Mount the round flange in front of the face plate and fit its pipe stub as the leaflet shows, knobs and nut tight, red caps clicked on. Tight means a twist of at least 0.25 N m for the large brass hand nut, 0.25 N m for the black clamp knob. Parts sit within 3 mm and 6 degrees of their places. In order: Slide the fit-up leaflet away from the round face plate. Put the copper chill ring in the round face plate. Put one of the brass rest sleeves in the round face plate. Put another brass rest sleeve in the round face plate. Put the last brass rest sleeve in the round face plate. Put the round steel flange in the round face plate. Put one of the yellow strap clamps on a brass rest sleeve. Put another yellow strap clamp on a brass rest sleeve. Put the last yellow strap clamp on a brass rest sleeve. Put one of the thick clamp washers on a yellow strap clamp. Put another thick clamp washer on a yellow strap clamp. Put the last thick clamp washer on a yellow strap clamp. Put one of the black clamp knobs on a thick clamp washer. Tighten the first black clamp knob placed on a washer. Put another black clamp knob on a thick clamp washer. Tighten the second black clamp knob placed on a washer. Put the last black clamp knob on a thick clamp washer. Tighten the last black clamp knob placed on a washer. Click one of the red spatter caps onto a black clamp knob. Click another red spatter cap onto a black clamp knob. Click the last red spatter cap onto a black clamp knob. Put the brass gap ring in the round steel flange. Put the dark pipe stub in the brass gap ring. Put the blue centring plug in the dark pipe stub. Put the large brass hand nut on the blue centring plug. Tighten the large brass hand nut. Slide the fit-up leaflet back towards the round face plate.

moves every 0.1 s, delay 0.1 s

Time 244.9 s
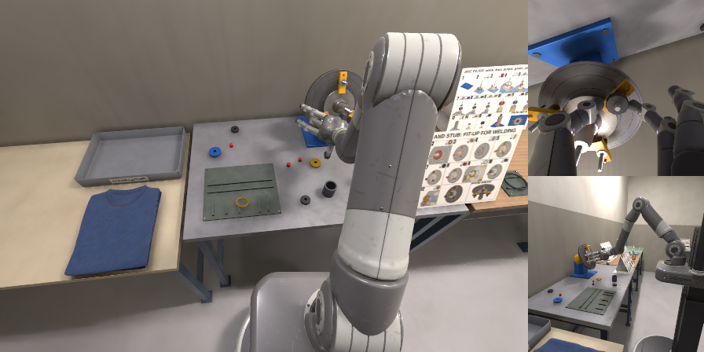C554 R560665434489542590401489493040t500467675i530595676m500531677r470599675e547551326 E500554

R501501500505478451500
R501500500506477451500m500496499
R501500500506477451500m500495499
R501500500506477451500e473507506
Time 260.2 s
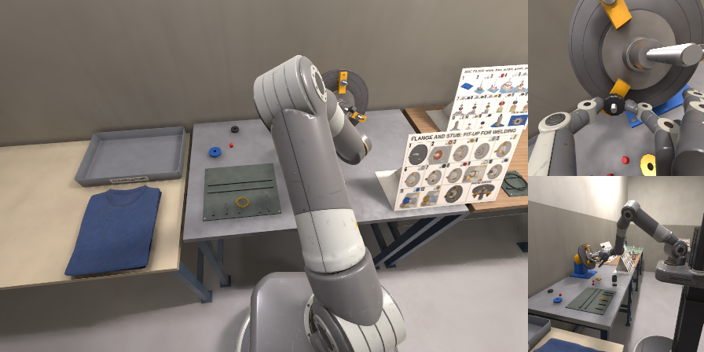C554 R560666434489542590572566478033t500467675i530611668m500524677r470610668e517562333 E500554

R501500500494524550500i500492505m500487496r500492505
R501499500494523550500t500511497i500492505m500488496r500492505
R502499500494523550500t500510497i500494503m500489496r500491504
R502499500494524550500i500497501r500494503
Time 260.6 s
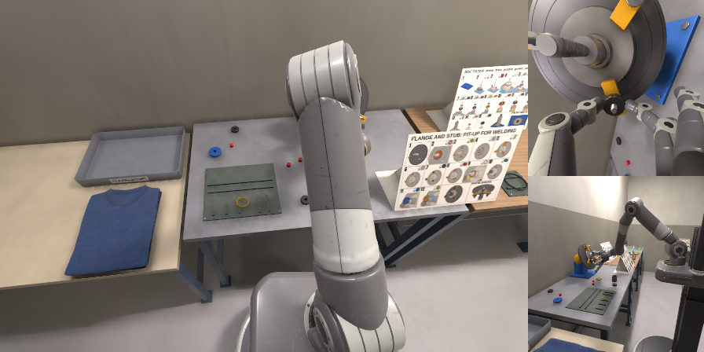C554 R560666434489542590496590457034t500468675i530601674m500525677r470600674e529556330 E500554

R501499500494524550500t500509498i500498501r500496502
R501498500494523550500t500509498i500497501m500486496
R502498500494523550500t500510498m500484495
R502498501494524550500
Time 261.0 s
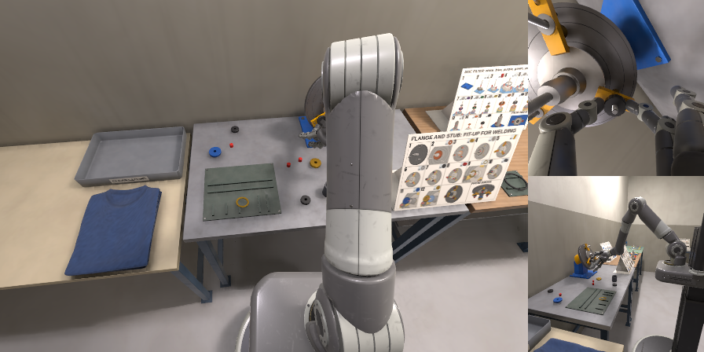C554 R559666434489543590423553465034t500469675i530597676m500526677r470595676e540552328 E500554

R502498501495524550500t500508498i500498501m500485495
R503498501495524550500t500506498m500487496e521497495
R503498501494524550500t500505498m500488496
R503498501494524550500t500504499m500488497
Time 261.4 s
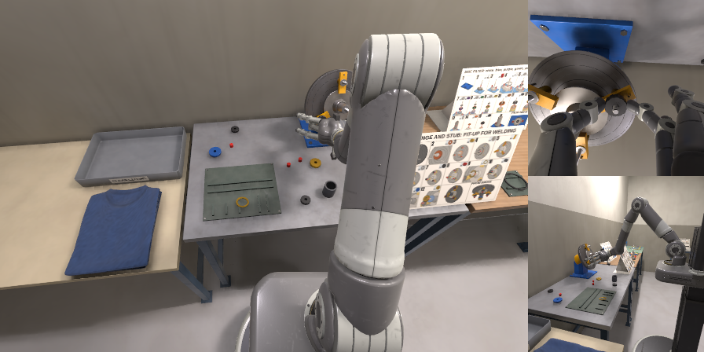C554 R559666434490543590402481498034t500470675i530595676m500527677r470595677e549551326 E500554

R504498501495523549500m500486496
R504498501495522546500t500505498m500484495
R504499501495519540500t500506498
R505499501497511523500
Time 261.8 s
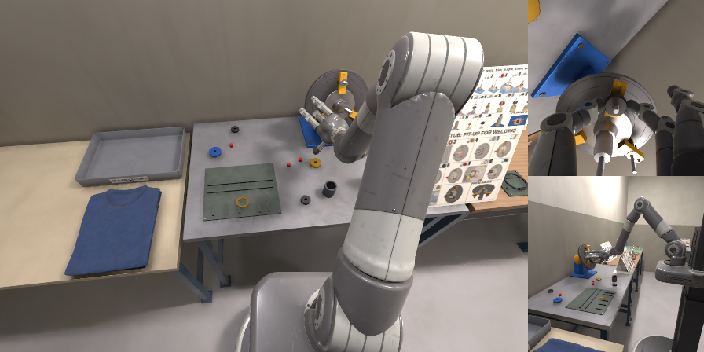C554 R559666435489543590443423530034t500470675i530594677m500527677r470595677e559551323 E500554

R505499500499504508500t500507498m500483495
Rt500508498m500482494
Rt500510498m500480494
R501500500500500500500
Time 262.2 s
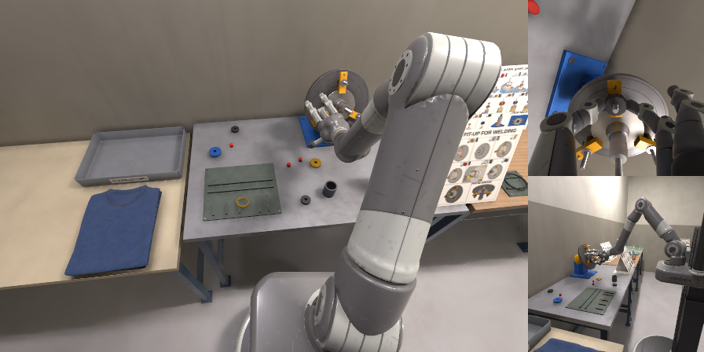C554 R559665435489543590456417534033t500470675i530594677m500526677r470595677e560551323 E500554

hold
Rt500510497m500481494
hold
R500500500500500500500
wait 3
R501500500t500509497
R503500500t500504499m500491498
R505500500500500499500t500499500m500500501
R505500500502495488500t500498500m500501500
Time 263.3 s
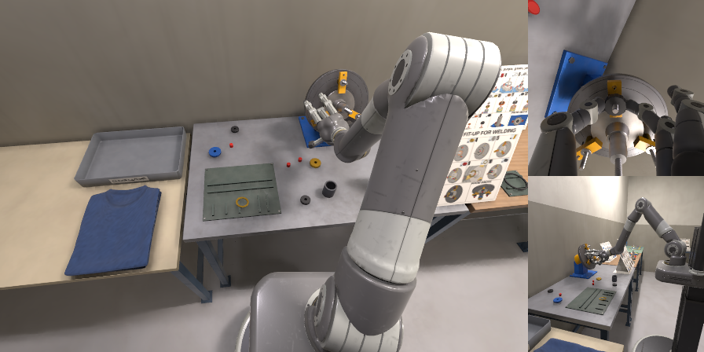C554 R559665435489543590455417534034t500470675i530594677m500527677r470595677e560551323 E500554

R504500501503489474500t500497500m500502499
R500501501504483462500t500497500m500501499
R499501500505479454500t500498500
R499501500505477451500
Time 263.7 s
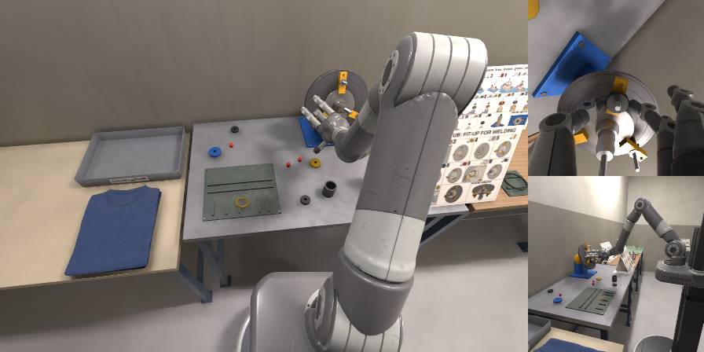C554 R560666435489543590418445516041t500467675i530594677m500532678r470595677e553551325 E500554

R500500500506477451500
R500501500506477451500m500498499
R500501500506477451500m500497499
R500500500506477451500
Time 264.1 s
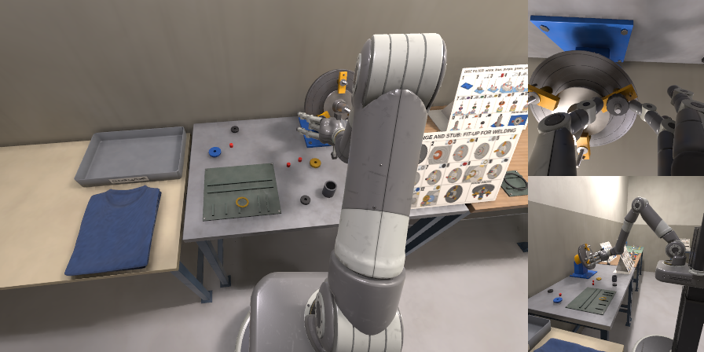C554 R560666435489543590404517480042t500466675i530594677m500532677r470595677e543552328 E500554

R501499500506478451500
R501500500506478451500
R500501500506477451500e472508506
R500500500506477451500
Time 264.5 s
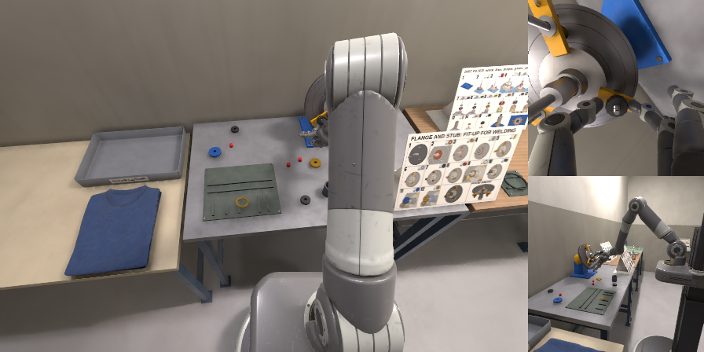C554 R560666434489543590454578457040t500466675i530594677m500530677r470595677e532555330 E500554

R500500500506477451500i500509496m500501501r500509496
R500500500506477451500i500517491m500502501r500517491
R501500500506477452500t500499500i500518489m500502501r500517490
R500500500506477451500i500514491r500513491
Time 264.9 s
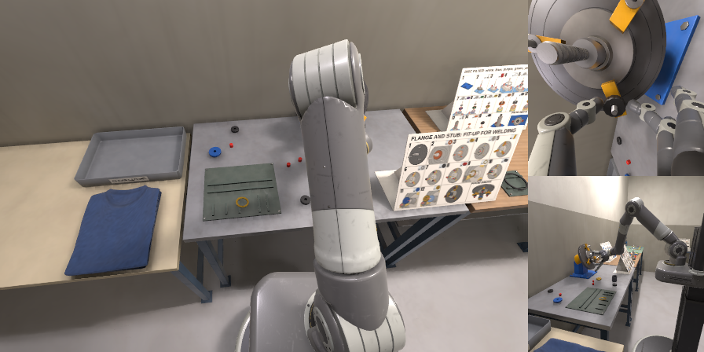C554 R560666435489543590526588461041t500466676i530603673m500531678r470603673e523558331 E500554

R500500500506478452500i500510492m500501500r500510492e468518505
R500500500506479456500
R500500500505482462500
R501500500503490478500i500502499
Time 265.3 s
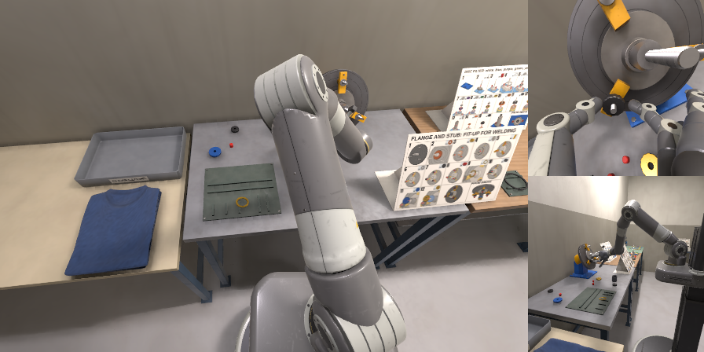C554 R560666435489543590588547489044t500465676i530617663m500532678r470618662e511565334 E500554

R501501499501497493500
Rt500501500
hold
Rt500500501i500505496m500496500r500506496
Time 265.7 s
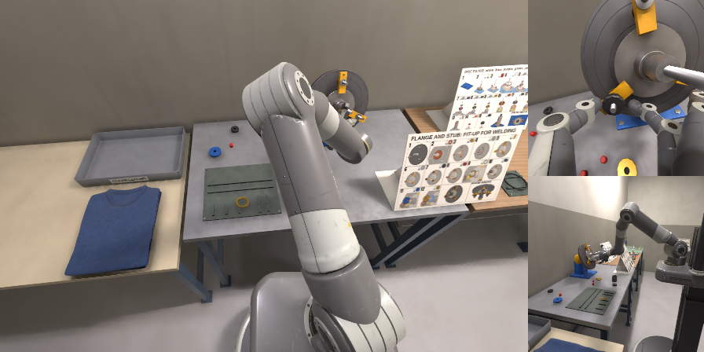C554 R560666435489543590596528498044t500464676i530620661m500532678r470619661e507568334 E500554

Rt500507499i500503497m500490498r500503498
R500500500500502503500t500518495i500499501m500475492r500497503
R500500500498507513500t500528490i500493506m500464483r500492506
R501501500497512525500i500492506m500468485r500492506
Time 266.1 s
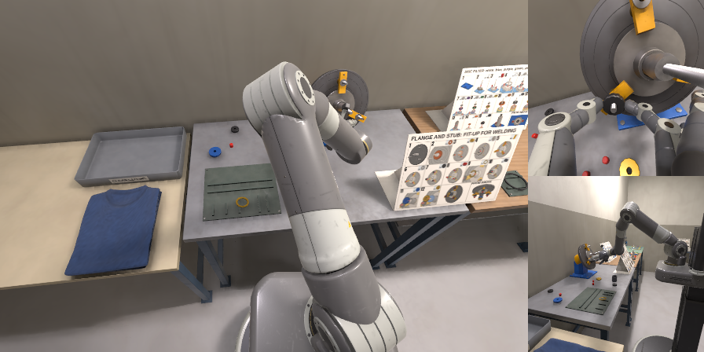C554 R560666435490543590593537493033t500467675i530620661m500524676r470618662e509567333 E500554

R502501499496517537500t500522494i500492506m500473490r500492506
R502500499495521545500t500516496i500492506m500482494r500492505
R501500499494523549500i500492505r500492505
R501500500494524550500t500515496i500492505m500483494r500492505
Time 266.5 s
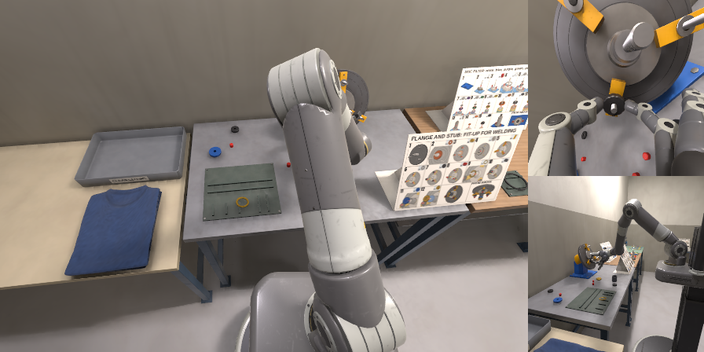C554 R560666434489542590547582467033t500467676i530610669m500524676r470608669e520560332 E500554

R502499500494524550500t500514496m500484495r500492505e525488495
R502499500494523550500i500494503m500485495r500492505
R502499500494523549500t500512497r500493503
R502499500494524549500t500511497i500495502m500486496r500496502
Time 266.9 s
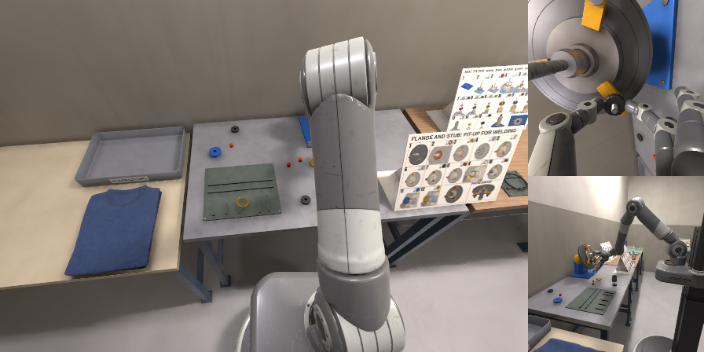C554 R559666434489543590465583457034t500468675i530602673m500525677r470599675e531555330 E500554

R503499500494524550500i500495502r500497501
R503499500494523550500i500495502r500497501
R503499501494523549500t500509498i500496502m500486496
R503499501494524549500
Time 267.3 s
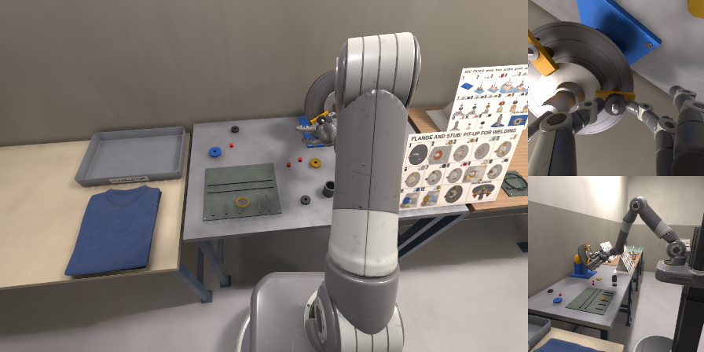C554 R559666434489543590407528475034t500469675i530596676m500526677r470595676e542552327 E500554

R503499501494524550500t500507498m500487496
R503500501495524550500
R503500501495524550500t500506499m500488497
R503499501494523549500
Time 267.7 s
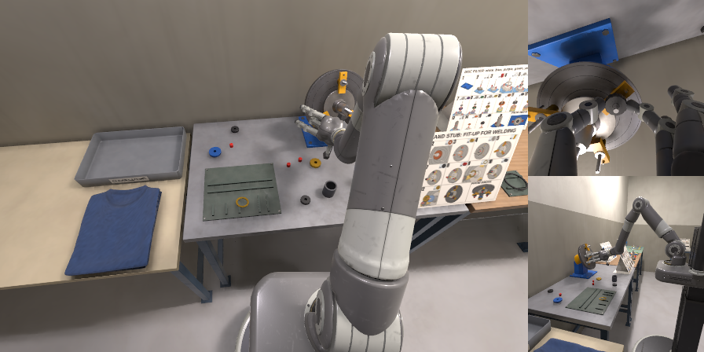C554 R559666435489542590412453511034t500470675i530595676m500527677r470594676e553551325 E500554

R504499500494521545500m500487496
R504500501495519539500
R504500501497512523500t500505498m500488497
R504500500499504508500t500504499m500490498
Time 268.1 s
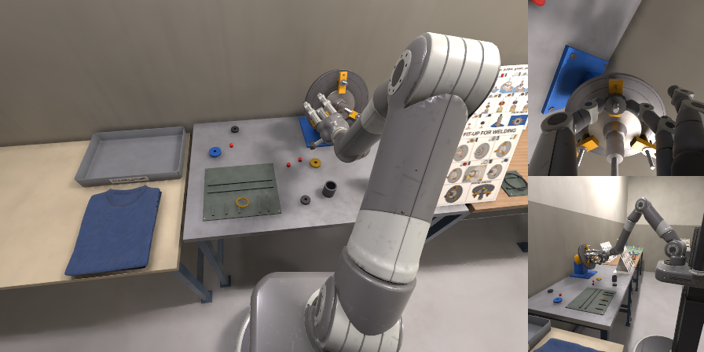C554 R559665435490543590453418533034t500469676i530595676m500527677r470594676e560551323 E500554

hold
hold
R501500500500500500500m500490497
hold
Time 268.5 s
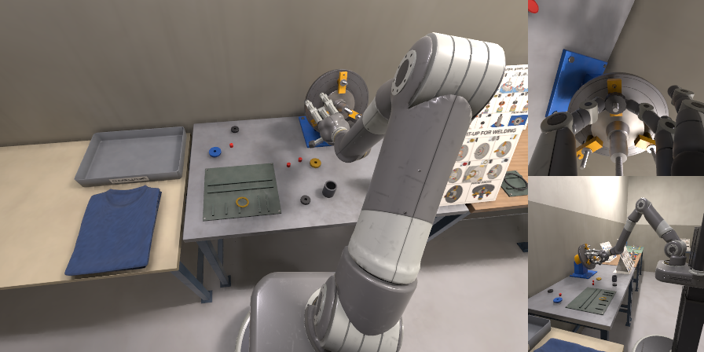C554 R559665435489543590456417534034t500469676i530595676m500527677r470594676e561551323 E500554

Rm500488497
Rm500489497
R500500500
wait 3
R501500500m500490497
R502501500t500502500m500495499
R504501500500499498500t500499500m500501500
R503501500501494487500t500498500m500501500
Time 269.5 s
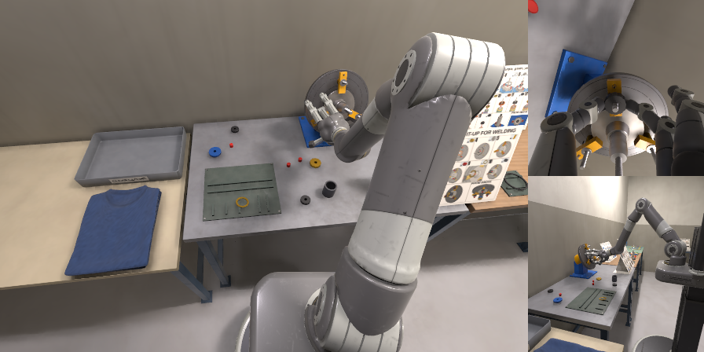C554 R559665435489543590455417534036t500468676i530595676m500528678r470594676e561551323 E500554

R502501501503488474500t500497500m500502500
R500501501504483463500t500497500m500501500
R499501500505479455500
R499501499506477451500m500499499
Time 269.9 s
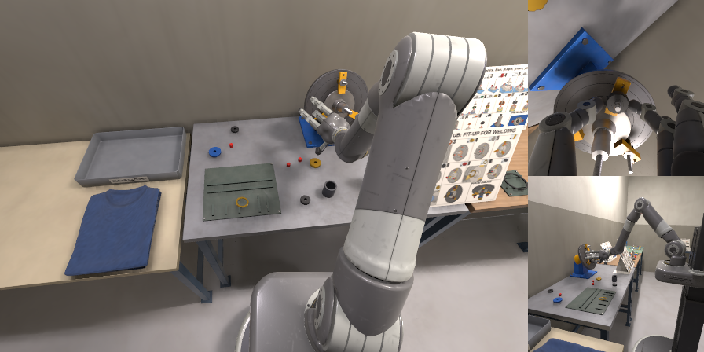C554 R560666435489543590413453512043t500466676i530595676m500532678r470594676e554551325 E500554

R500501500506477451500
R500501500506477451500m500498499
R500500500506477451500
R500500500506478450500m500497500
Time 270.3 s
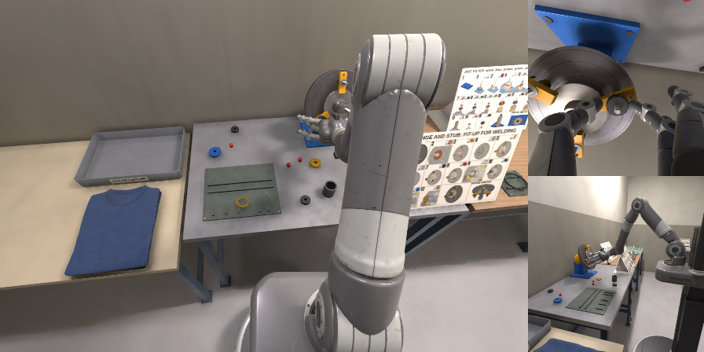C554 R560666435489543590407526476043t500465676i530595676m500531677r470594676e544552327 E500554

R500500500506478451500
R501500500506477451500
R501500500506477451500m500499500e473508506
R500500500506477451500
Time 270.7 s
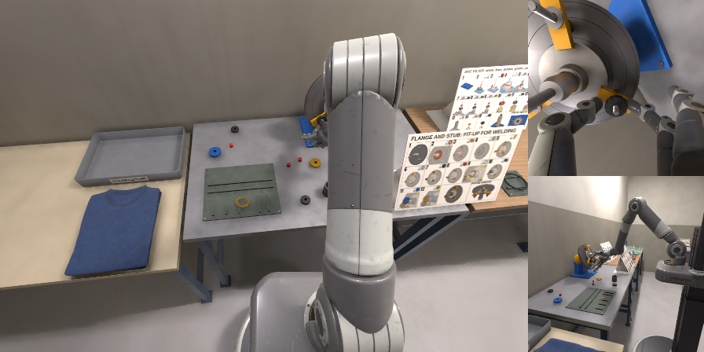C554 R560666434489543590464582456041t500465676i530595676m500530678r470594676e533554330 E500554

R499500500506477451500m500501500
R500500500506477451500i500512494m500502500r500513494
R501500500506477451500i500517491r500520489
R501500500506477451500i500520488r500519489
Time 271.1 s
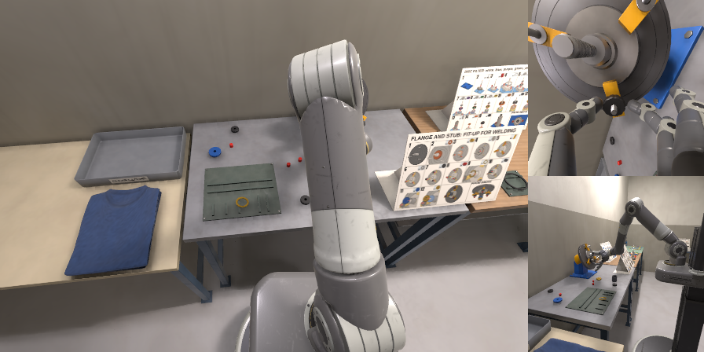C554 R560666435489543590546582466043t500465676i530605672m500531678r470606671e521559332 E500554

R500500500506478452500i500514490r500514490e469518506
R500500500506479456500m500501500
R500501500505482462500i500504497
R501500500503490478500r500501499
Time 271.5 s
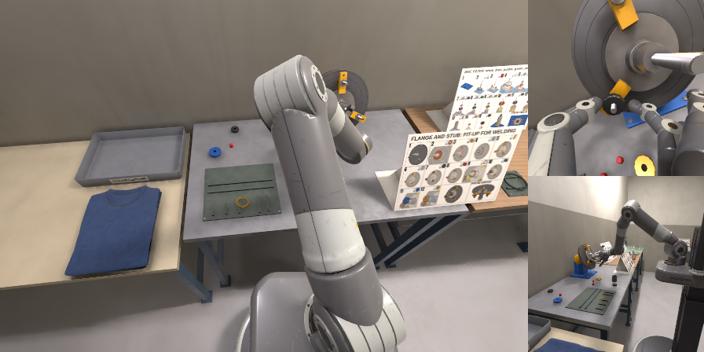C554 R560666435489543590594534495044t500464676i530619662m500532678r470619662e510566334 E500554

R500500500501497493500
Rt500501499
hold
Ri500505495m500497501r500506495
Rt500501500m500496500
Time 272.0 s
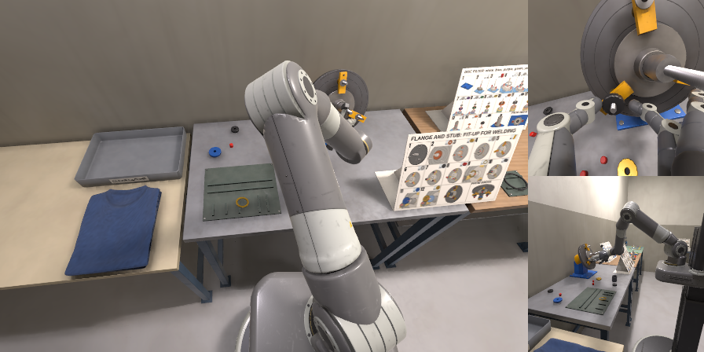C554 R560666435489543590596528498045t500464676i530619662m500532678r470619662e508567334 E500554

R501500500500502503500t500502500i500504496
R501500500498506513500t500512497i500498502m500485495r500497503
R501500500497512525500t500523493i500494505m500470488r500493506
R501500499496518537500t500529489i500492506m500463482r500493506
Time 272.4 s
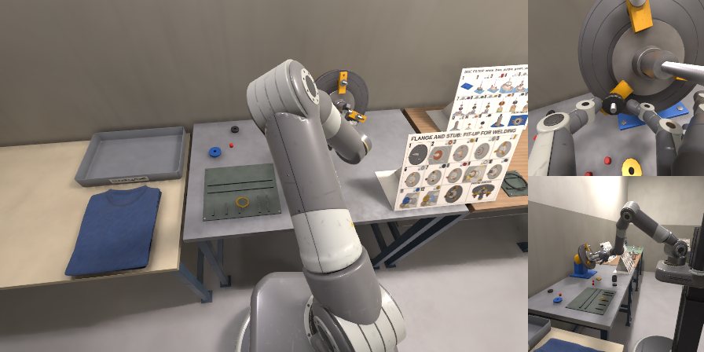C554 R560666435489543590591541491034t500467675i530622659m500524676r470623659e512565333 E500554

R501500499495522546500t500523492i500492506m500472488r500492506
R502500499494523549500t500520494i500492506m500476491r500492506
R502499499494523549500t500519495i500492505m500477492r500492506e527486495
R502499499494523550500t500518495i500492505m500478492r500492505
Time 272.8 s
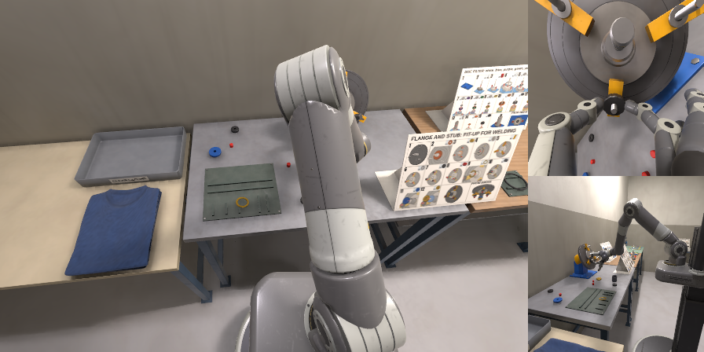C554 R560666435489543590537586464032t500468675i530612666m500524676r470613667e524558331 E500554

R502499500494524550500t500517495i500492505m500478492r500492505
R502499500494524550500t500515496i500492505m500481493r500494504
R503499500494524550500t500513497i500492505m500483495r500494504
R503499500494523549500t500512497i500491504m500484495r500496502
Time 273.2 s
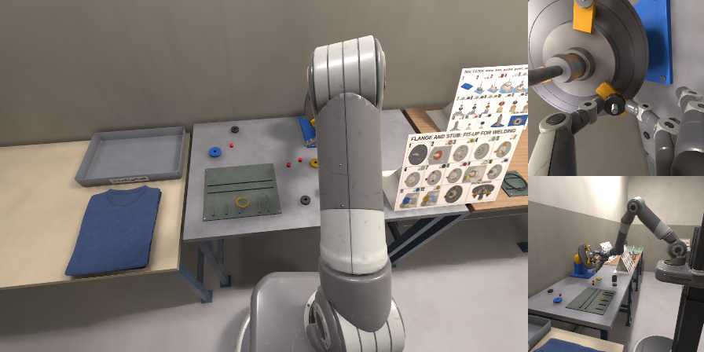C554 R559666435489543590455578458033t500469675i530603672m500525677r470605672e536554329 E500554

R503499500495523549500t500510497m500484495r500499500
R502499501495524550500t500509498i500496502m500486496r500500499
R502498502494524550500t500507498m500488496r500498501
R502498502494524550500t500506499m500489497r500496502
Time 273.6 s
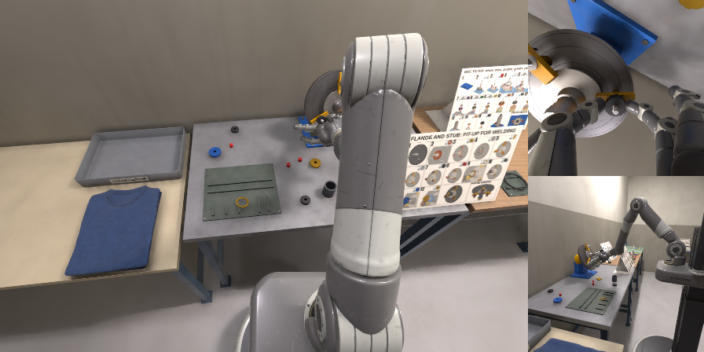C554 R559666434489543590404519480033t500470675i530595676m500527677r470601673e546551327 E500554

R503498502495524550500t500505499r500495502
R503498501495524550500r500497501e521499494
R503498502495523549500r500497501
R504498502495521545500
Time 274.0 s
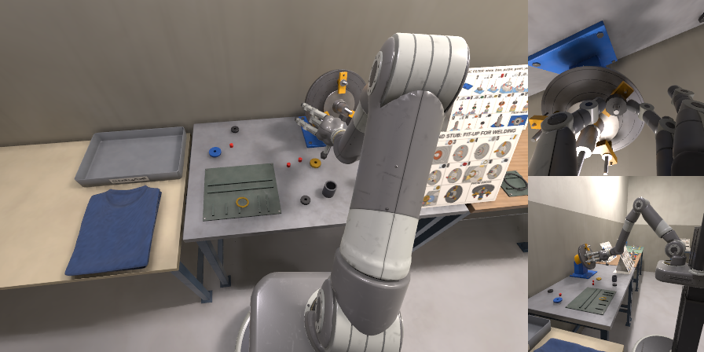C554 R559666435490543590417446516034t500470675i530595676m500528677r470596676e556551325 E500554

R504499501495519539500
R504499501497512524500m500488497
Rm500486496
Rt500504499m500488497
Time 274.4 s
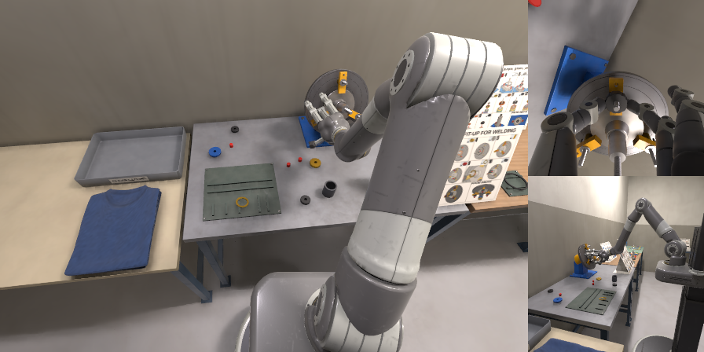C554 R560665435490543590456417535034t500470675i530595676m500528678r470595676e561551323 E500554

Rm500489497
Rt500503499m500492498
R500501500500500501500t500501500m500497500
R500501500500500500500t500499500m500501500
R500501500501496492500t500498500m500502500
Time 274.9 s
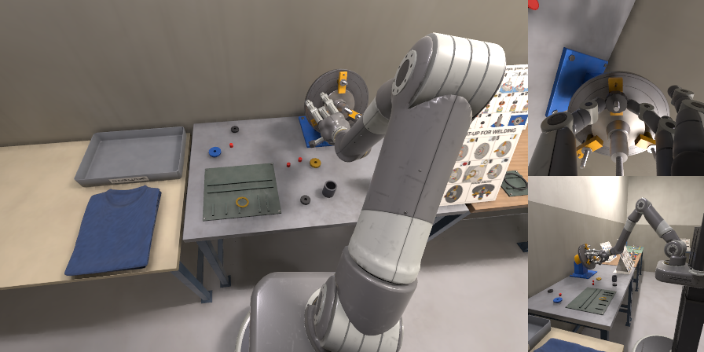C554 R560665435489543590456417534035t500470676i530595676m500529678r470595676e561551323 E500554

R500501501502492483500t500496500m500502500
R499501501503488475500t500497500
R499500501503486471500m500500499
R499500501503487471500
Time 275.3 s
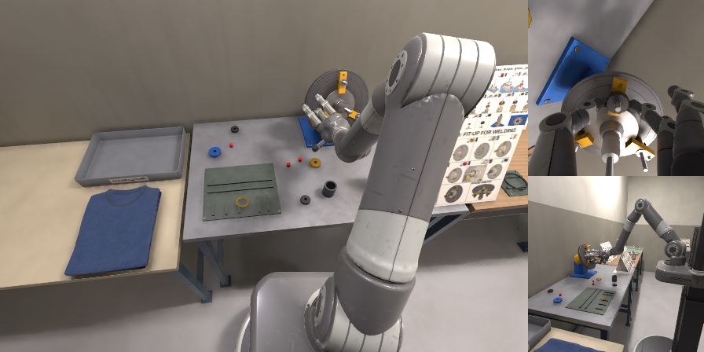C554 R560666435489543590429433523042t500467676i530595676m500532678r470595676e556551324 E500554

R500500500503489475500
R500501500502493485500
R500501501
R500500502
